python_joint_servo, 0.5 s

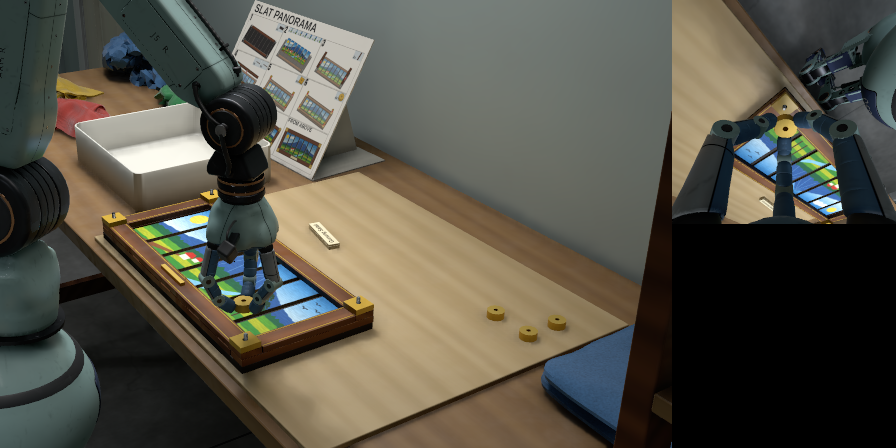R joints 48 -5 135 12 43 -166, 192 -218 913, 0 0 -100, -34 94 0, 22, tips 0 -18 146, 18 10 146, -16 10 146. Torso joints 177. Base. Camera -339 -1215 1561, 51 75 -43, 83 -55 2
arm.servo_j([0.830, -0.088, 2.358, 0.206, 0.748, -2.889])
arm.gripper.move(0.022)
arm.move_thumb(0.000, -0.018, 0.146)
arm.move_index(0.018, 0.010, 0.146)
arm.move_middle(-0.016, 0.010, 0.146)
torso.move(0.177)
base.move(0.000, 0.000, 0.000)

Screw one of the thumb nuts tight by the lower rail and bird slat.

arm.servo_j([0.816, -0.033, 2.386, 0.224, 0.665, -2.900])
arm.gripper.move(0.007)
arm.move_thumb(0.000, -0.011, 0.144)
arm.move_index(0.009, 0.006, 0.143)
arm.move_middle(-0.008, 0.005, 0.142)
